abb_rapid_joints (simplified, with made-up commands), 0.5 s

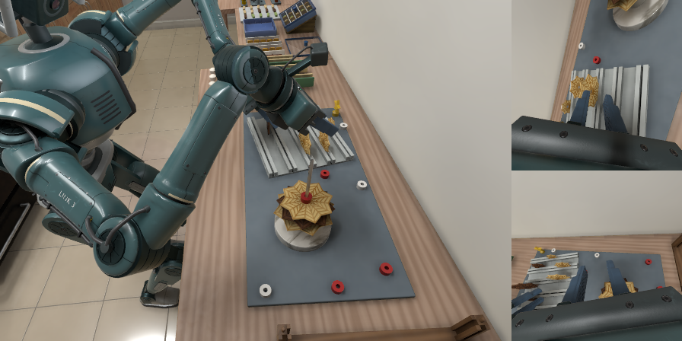R joints 79 43 -45 96 -118 84 24, 609 -220 300, 71 22 -67, 29 -96 0, 34. L joints 119 18 -123 104 65 -41 10, 548 -4 149, 62 -30 -72, -76 -4 -64, 24. Torso joints 337. Base. Camera 472 -644 635, 0 68 -73, 100 -4 -4
T_ROB_R: MoveAbsJ [78.5,42.6,-44.9,95.6,-118.3,84.4,24.0], v10, fine, tool0;
T_ROB_R: g_MoveTo 33.9;
T_ROB_L: MoveAbsJ [119.0,18.1,-123.2,104.1,64.5,-41.2,10.0], v10, fine, tool0;
T_ROB_L: g_MoveTo 24.4;
Set_torso [337.1];
Set_base [0.0,0.0,0.0];

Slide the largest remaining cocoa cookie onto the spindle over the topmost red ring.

T_ROB_R: MoveAbsJ [71.0,33.5,-55.1,93.9,-138.7,80.6,42.7], v300, fine, tool0;
T_ROB_L: MoveAbsJ [120.0,23.5,-121.5,92.7,101.1,-52.7,-18.5], v150, fine, tool0;
Set_base [-0.1,-0.2,0.0];
